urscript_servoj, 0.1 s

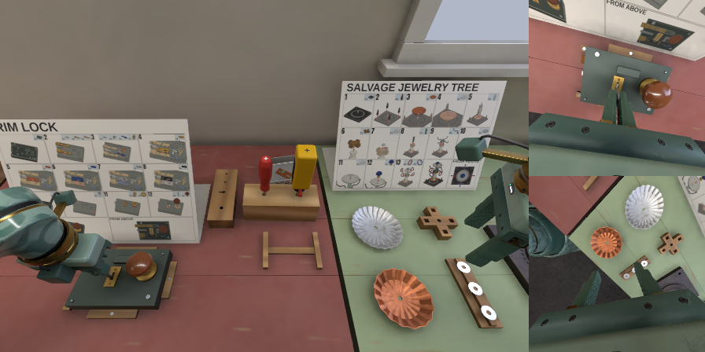R joints 114 81 -100 137 -121 111 -43, 340 -323 227, 0 1 -100, 89 -46 0, 60. L joints 107 77 -125 134 -136 78 -140, 348 325 86, 9 0 -100, 0 -100 0, 4. Torso joints 292. Base. Head 0 48. Camera 163 0 565, 67 0 -74, 0 -100 0
servoj([1.9855, 1.4148, -1.7423, 2.3895, -2.1150, 1.9364, -0.7438]) # right
rq_move(116) # right
servoj([1.8648, 1.3461, -2.1902, 2.3373, -2.3780, 1.3683, -2.4492]) # left
rq_move(245) # left
set_torso([0.292])
set_base([0.000, 0.000, 0.0000])
set_head([-0.0005, 0.8378])

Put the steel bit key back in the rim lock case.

servoj([1.8471, 1.3395, -2.1939, 2.3291, -2.3878, 1.3495, -2.4365]) # left
rq_move(255) # left
